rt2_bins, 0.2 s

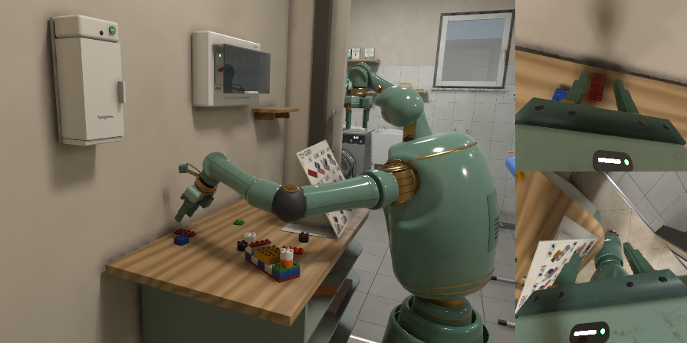R 431 -273 1143, 0 0 -100, -49 -87 0, 77. L 710 456 884, 58 8 -81, 13 -99 0, 49. Base. Camera -151 1340 1276, 54 -82 -20, -83 -56 2

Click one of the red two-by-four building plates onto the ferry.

0 128 128 128 128 128 128 76 128 128 128 128 128 128 142 128 128 128
